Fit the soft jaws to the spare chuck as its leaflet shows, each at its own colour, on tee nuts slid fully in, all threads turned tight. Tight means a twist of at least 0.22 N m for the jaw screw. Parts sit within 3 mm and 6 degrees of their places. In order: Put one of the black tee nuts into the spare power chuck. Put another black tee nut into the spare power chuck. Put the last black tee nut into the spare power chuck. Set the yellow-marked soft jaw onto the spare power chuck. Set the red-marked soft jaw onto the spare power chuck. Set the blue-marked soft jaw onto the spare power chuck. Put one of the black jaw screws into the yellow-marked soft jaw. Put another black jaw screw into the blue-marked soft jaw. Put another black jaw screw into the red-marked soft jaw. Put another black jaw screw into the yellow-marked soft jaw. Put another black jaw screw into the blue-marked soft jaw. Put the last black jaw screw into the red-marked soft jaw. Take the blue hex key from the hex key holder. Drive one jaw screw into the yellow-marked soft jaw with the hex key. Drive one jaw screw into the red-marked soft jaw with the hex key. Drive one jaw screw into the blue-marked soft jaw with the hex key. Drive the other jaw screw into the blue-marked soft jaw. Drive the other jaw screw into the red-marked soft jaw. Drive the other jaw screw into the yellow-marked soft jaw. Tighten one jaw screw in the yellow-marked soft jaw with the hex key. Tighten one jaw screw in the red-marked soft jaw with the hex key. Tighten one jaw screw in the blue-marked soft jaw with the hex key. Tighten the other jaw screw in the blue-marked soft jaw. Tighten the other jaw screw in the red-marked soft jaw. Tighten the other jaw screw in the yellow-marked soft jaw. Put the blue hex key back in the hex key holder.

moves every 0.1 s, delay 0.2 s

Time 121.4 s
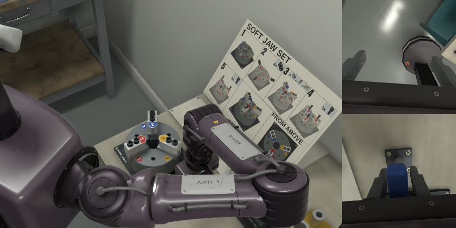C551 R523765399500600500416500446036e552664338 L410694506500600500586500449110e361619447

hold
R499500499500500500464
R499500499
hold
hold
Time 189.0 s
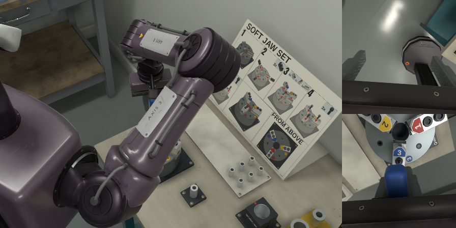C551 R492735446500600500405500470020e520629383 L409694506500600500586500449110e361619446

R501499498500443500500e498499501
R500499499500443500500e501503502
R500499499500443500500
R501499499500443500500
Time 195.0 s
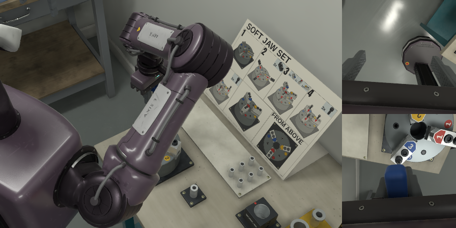C551 R492733451500600500443500418020e517628386 L409694506500600500586500449110e361619446

R500502498500443500500
R500503498500447500500
R500504498500468500500
R500505499501489500500
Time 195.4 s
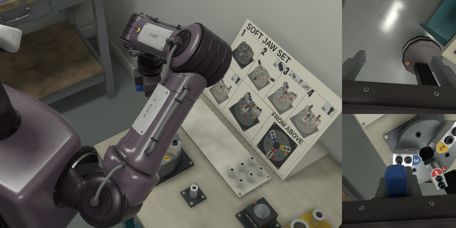C551 R492734451500600500527500404020e516628386 L409694506500600500586500449110e361619446

R501503499
R501500498500500500500
R500499498
hold
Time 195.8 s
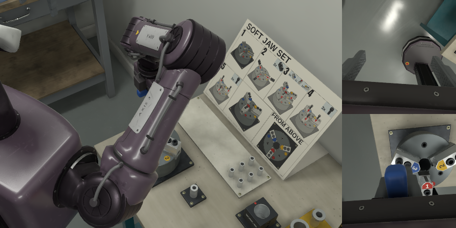C551 R492736451500600500553500415020e514627386 L409694506500600500586500449110e361619446

R500499499500504500500
R500499499500524500500
R500499498500546500500
R500500498501556500500
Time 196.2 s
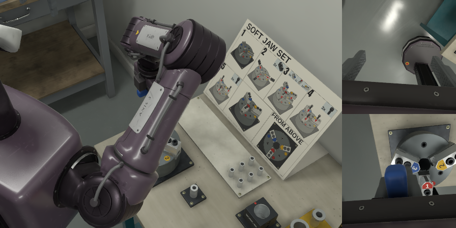C551 R492736451500600500551500414020e514627387 L409694506500600500586500449110e361619446

R501500498500557500500
R500500498500557501500
R500500498500558501500
R500500498500557500500
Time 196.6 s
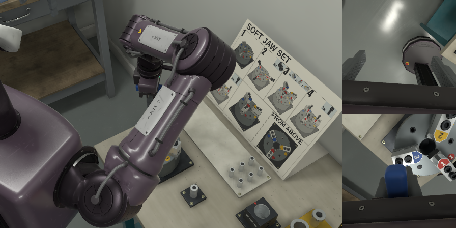C551 R492736451500600500476500403020e520633387 L409694506500600500586500449110e361619446

R500499498500557500500e507513504
R500499498500558500500
R500500498500558500500
R500499498500557500500e505512503
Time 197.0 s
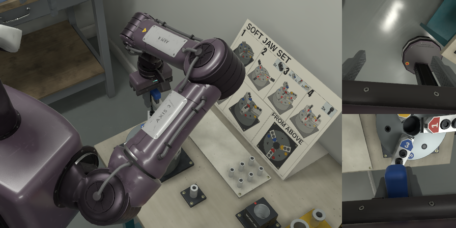C551 R492736451500600500409500457020e525639388 L409694506500600500586500449110e361619446

R500499498500557500500e500503502
R499500498500557500500e499503503
R499499498500557500500e498500502
R500499498500557500500e499502502
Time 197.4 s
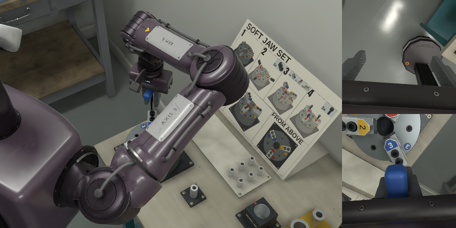C551 R492736451500600500410500543020e527643388 L409694506500600500586500449110e361619446

R500500499500558500500e498500502
R500500499500558501500e499502502
R500499499500557500500e499501502
R500499499500557500500e500502502
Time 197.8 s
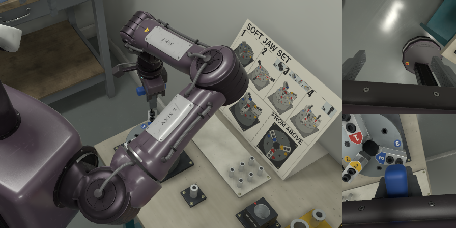C551 R492736451500600500477500597020e527643389 L409694506500600500586500449110e361619446

R500499499500557500500e499500501
R500499498500557500500e500502501
R500499498500557500500e499500501
R500499498500558501500e500502501
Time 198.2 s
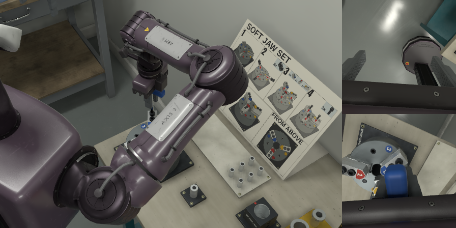C551 R492736451500600500560500580020e527644389 L409694506500600500586500449110e361619446

R500499498500554501500
R501496498500531500500
R501494498500504500500
R500495498500476500500
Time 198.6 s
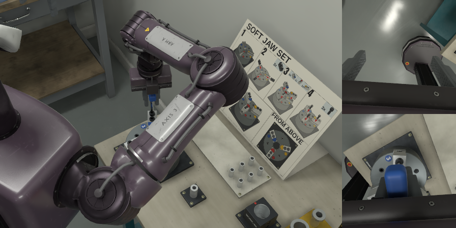C551 R492736451500600500600500506020e528645389 L409694506500600500586500449110e361619446

R499498498500454500500
R500499499500445500500
R500499499500443500500
R501499498501443500500e492487500
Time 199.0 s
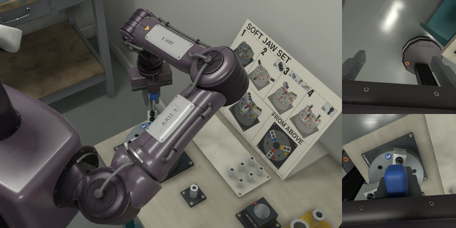C551 R492734451500600500594500535020e527644388 L409694506500600500586500449110e361619446

R500499498501443500500
R500499498501443500500
R500499498500444500500e489488500
R500499499500444500500
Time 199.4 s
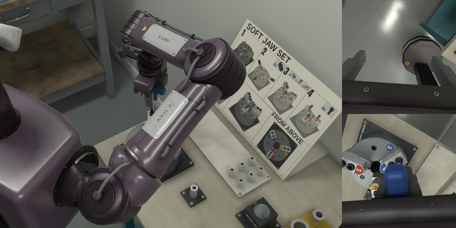C551 R492734451500600500532500595020e525638388 L409694506500600500586500449110e361619446

R501499499500443500500
R501499498501443500500e487487500
R501499498501443500500e490490500
R500498498501443500500e495497502
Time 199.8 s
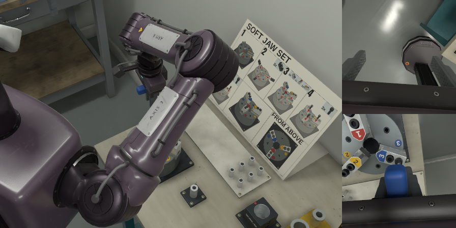C551 R492734451500600500448500586020e520633387 L409694506500600500586500449110e361619446

R500499498500443500500e499502502
R501499498500443500500e501504503
R501499499500443500500
R500499499500443500500e498500502
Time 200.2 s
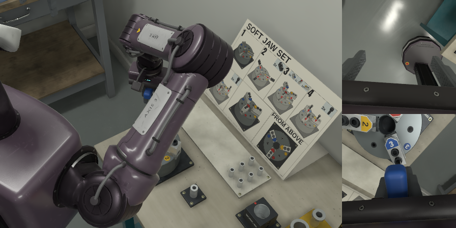C551 R492734451500600500401500514020e518630386 L409694506500600500586500449110e361619446

R500499498500443500500e501504502
R501499498500443500500e500502502
R501499499500443500500e498500502
R500500499500443500500e498501502
